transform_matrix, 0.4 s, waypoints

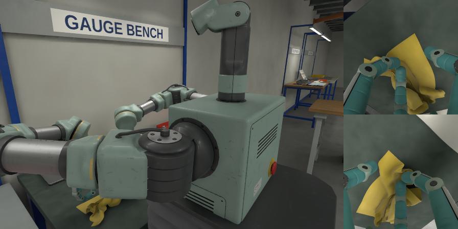R 445 -10 919, -1 0 -100, -100 3 1, 30, tips 0 -49 147, 9 5 147, -9 5 146. L 449 178 919, -1 -1 -100, 100 -3 -1, 29, tips 0 49 146, 8 -5 147, -8 -5 146. Base. Camera -167 452 1372, 62 -74 -26, -77 -64 0
right matrix: -0.035 -0.999 -0.010 0.445 -0.999 0.035 -0.001 -0.010 0.001 0.010 -1.000 0.919; gripper: 0.030; thumb: 0.000 -0.049 0.147; index: 0.009 0.005 0.147; middle: -0.009 0.005 0.146
left matrix: 0.033 0.999 -0.006 0.449 0.999 -0.034 -0.006 0.178 -0.006 -0.006 -1.000 0.919; gripper: 0.029; thumb: 0.000 0.049 0.146; index: 0.008 -0.005 0.147; middle: -0.008 -0.005 0.146
base: 0.000 0.000 0.000

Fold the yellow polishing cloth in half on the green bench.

right matrix: -0.034 -0.999 -0.023 0.453 -0.999 0.034 -0.002 -0.008 0.003 0.023 -1.000 0.890; index: 0.008 0.005 0.147; middle: -0.008 0.005 0.147
left matrix: 0.033 0.999 -0.029 0.451 0.999 -0.034 -0.005 0.177 -0.006 -0.029 -1.000 0.890; gripper: 0.030; index: 0.009 -0.005 0.147; middle: -0.008 -0.005 0.147
